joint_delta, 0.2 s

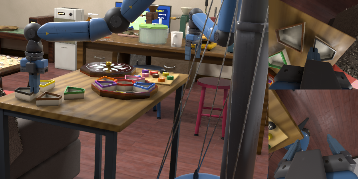R joints 34 -1 110 0 -109 -34, 366 -409 87, 0 0 -100, 0 -100 0, 94. L joints 35 35 51 0 -85 83, 530 531 40, 0 0 -100, 88 47 0, 3. Torso joints 681. Base. Camera -706 1531 480, 58 -77 -26, -79 -61 5

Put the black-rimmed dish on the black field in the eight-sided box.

R501500500500500499500 L499480581500440496497 B500500500
